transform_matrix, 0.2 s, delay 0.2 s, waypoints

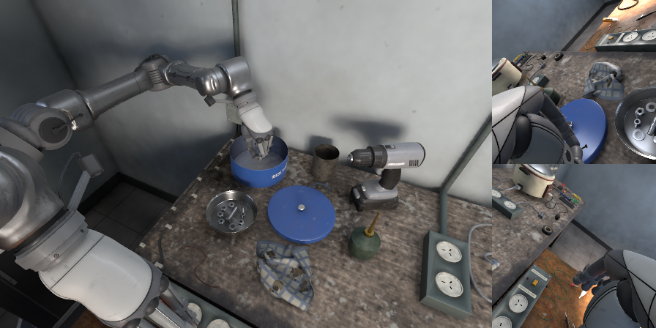R 624 36 300, 0 0 -100, 100 0 0, 104, tips 9 -10 133, 25 112 135, 7 113 135, -11 113 131. L 546 510 155, 1 0 -100, -90 43 -1, 0, tips 19 -46 122, 19 -58 124, 7 -49 68, -11 -47 60. Camera 807 -17 688, -35 63 -69, 89 46 -3
right matrix: -0.001 1.000 -0.003 0.624 1.000 0.001 -0.001 0.036 -0.001 -0.003 -1.000 0.300; gripper: 0.104; thumb: 0.009 -0.010 0.133; index: 0.025 0.112 0.135; middle: 0.007 0.113 0.135; ring: -0.011 0.113 0.131
left matrix: -0.428 -0.904 0.007 0.546 -0.904 0.428 -0.002 0.510 -0.001 -0.008 -1.000 0.155; gripper: 0.000; thumb: 0.019 -0.046 0.122; index: 0.019 -0.058 0.124; middle: 0.007 -0.049 0.068; ring: -0.011 -0.047 0.060

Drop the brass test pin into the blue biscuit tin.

right matrix: -0.001 1.000 -0.001 0.624 1.000 0.001 -0.001 0.037 -0.001 -0.001 -1.000 0.299
left matrix: -0.348 -0.938 -0.003 0.498 -0.938 0.348 0.005 0.557 -0.004 0.004 -1.000 0.161; thumb: 0.020 -0.053 0.119; index: 0.020 -0.051 0.120; middle: 0.007 -0.048 0.068; ring: -0.011 -0.045 0.062
